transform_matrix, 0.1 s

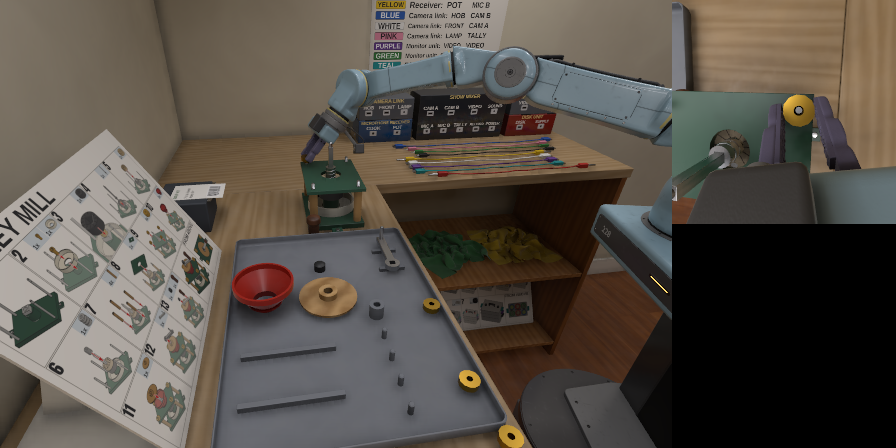R 853 -168 122, 56 27 -79, 44 -90 0, 26. Camera 710 714 451, 8 -86 -50, -100 -9 0
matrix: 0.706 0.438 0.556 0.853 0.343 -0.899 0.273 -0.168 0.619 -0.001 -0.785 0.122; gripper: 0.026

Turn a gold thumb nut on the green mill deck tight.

matrix: 0.706 0.438 0.556 0.853 0.343 -0.899 0.273 -0.167 0.619 -0.002 -0.785 0.122; gripper: 0.021
